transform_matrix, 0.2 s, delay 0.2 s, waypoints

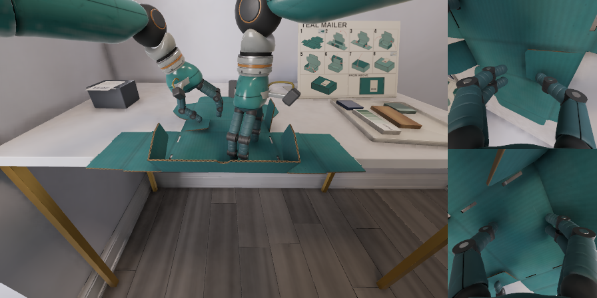R 521 -53 28, -4 0 -100, -89 46 4, 80, tips 0 -50 147, 12 46 147, -12 47 147. L 668 47 39, 20 -44 -87, 12 90 -43, 46, tips 0 31 144, 12 -33 147, -12 -33 147. Base. Head 0 34. Camera 195 0 240, 83 0 -56, 0 -100 0
right matrix: -0.457 -0.888 -0.042 0.521 -0.889 0.457 -0.001 -0.053 0.020 0.037 -0.999 0.028; gripper: 0.080; thumb: 0.000 -0.050 0.147; index: 0.012 0.046 0.147; middle: -0.012 0.047 0.147
left matrix: -0.972 0.124 0.202 0.668 0.022 0.896 -0.443 0.047 -0.236 -0.426 -0.873 0.039; gripper: 0.046; thumb: 0.000 0.031 0.144; index: 0.012 -0.033 0.147; middle: -0.012 -0.033 0.147
base: 0.000 0.000 0.000
head: -0.001 0.599

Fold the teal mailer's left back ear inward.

right matrix: -0.686 -0.728 0.002 0.532 -0.728 0.686 0.007 -0.050 -0.007 0.004 -1.000 0.038; gripper: 0.111; thumb: 0.000 -0.064 0.146; index: 0.012 0.063 0.147; middle: -0.012 0.063 0.147
left matrix: -0.973 0.127 0.195 0.667 0.024 0.890 -0.456 0.045 -0.232 -0.439 -0.868 0.033; gripper: 0.052; thumb: 0.000 0.038 0.147; index: 0.012 -0.032 0.146
head: 0.000 0.599
